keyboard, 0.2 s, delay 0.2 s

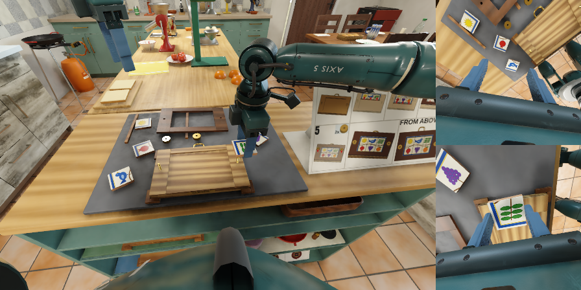R 70 310 329, -1 100 0, 17 0 -99, 55. L -204 120 390, 1 100 -1, 63 -1 -78, 69. Base. Camera 404, 0 69 73, 100 0 0

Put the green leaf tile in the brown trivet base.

R> a18 w3 e21 x10 L> a14 f34 w27 q21
